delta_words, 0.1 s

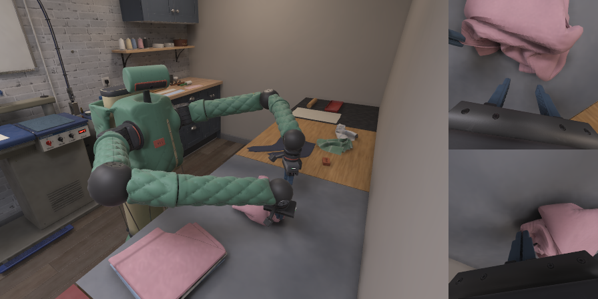R 220 654 717, 19 88 43, -92 0 40, 2. L 282 602 871, 0 100 0, 4 0 100, 53. Base. Camera 709, 0 45 89, 100 0 0

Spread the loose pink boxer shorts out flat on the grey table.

R right 0 close 2 L right 1 down 24 near 6 ccw 1 close 3 B500500500
